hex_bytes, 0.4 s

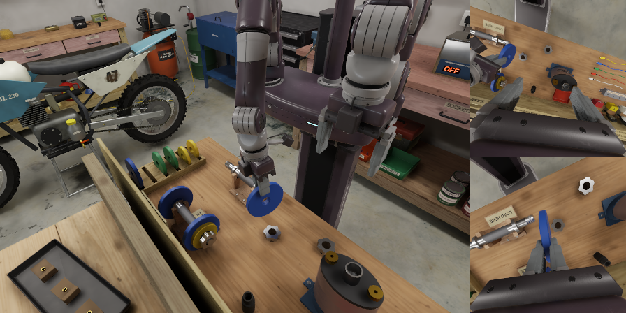R 50 542 538, 15 99 1, 44 -6 -89, 14. L 199 334 410, 0 100 0, 71 0 -70, 94. Base. Camera 1554, -3 62 78, 100 5 0

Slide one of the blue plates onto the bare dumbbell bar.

A0F801A939128115A5FFF800800800800800800000800800800
